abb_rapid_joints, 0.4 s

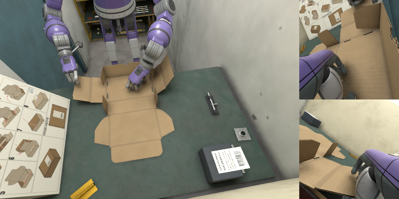R joints 16 34 -16 105 19 -33 17, 512 -217 911, 44 10 -89, 87 19 45, 28, tips 16 17 107, 16 77 108, 6 44 74, -10 40 66. L joints 55 19 -42 63 62 -60 -41, 550 70 863, 0 1 -100, -50 87 1, 28, tips 16 -17 107, 16 -77 107, 6 -43 74, -10 -41 66. Torso joints 516. Base. Camera 1073 72 1557, -52 6 -85, 16 99 -3
T_ROB_R: MoveAbsJ [15.8,34.4,-16.2,104.8,18.8,-33.4,17.0], vmax, fine, tool0;
T_ROB_R: g_MoveTo 28.1;
T_ROB_R: Set_thumb [15.9,17.0,106.5];
T_ROB_R: Set_index [16.1,76.6,107.7];
T_ROB_R: Set_middle [6.0,43.7,74.3];
T_ROB_R: Set_ring [-10.1,40.3,65.7];
T_ROB_L: MoveAbsJ [55.5,18.5,-42.3,63.3,62.0,-60.2,-41.3], vmax, fine, tool0;
T_ROB_L: g_MoveTo 28.1;
T_ROB_L: Set_thumb [16.1,-17.2,106.7];
T_ROB_L: Set_index [16.0,-77.1,107.2];
T_ROB_L: Set_middle [6.3,-43.5,74.1];
T_ROB_L: Set_ring [-9.7,-40.5,65.9];
Set_torso [516.4];
Set_base [0.0,0.0,0.0];

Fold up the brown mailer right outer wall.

T_ROB_R: MoveAbsJ [25.8,44.1,-25.2,110.2,36.3,-34.5,10.7], vmax, fine, tool0;
T_ROB_R: g_MoveTo 27.9;
T_ROB_R: Set_thumb [15.2,17.6,105.9];
T_ROB_R: Set_index [15.7,75.9,107.8];
T_ROB_R: Set_middle [6.0,43.8,73.8];
T_ROB_R: Set_ring [-10.1,40.4,65.8];
T_ROB_L: MoveAbsJ [55.6,17.8,-42.9,61.1,61.5,-59.9,-41.9], vmax, fine, tool0;
T_ROB_L: g_MoveTo 36.1;
T_ROB_L: Set_thumb [16.0,-13.8,106.5];
T_ROB_L: Set_index [13.0,-89.1,112.2];
T_ROB_L: Set_middle [6.3,-43.5,74.2];
T_ROB_L: Set_ring [-9.6,-40.6,65.3];
Set_torso [515.5];
Set_base [-0.1,0.0,0.0];
